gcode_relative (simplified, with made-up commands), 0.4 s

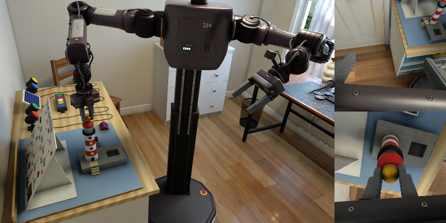R 287 -456 264, 0 0 -100, -68 73 0, 26. L 491 128 485, 17 -75 -63, -98 -19 -4, 110. Base. Camera 1271 -140 879, -87 2 -50, 0 100 5

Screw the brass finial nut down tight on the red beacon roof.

T1 G91 G1 X-0.1 Y0.3 Z-0.2 A0.0 B0.0 C-45.3 S0.0
T2 G91 G1 X0.0 Y-0.5 Z0.1
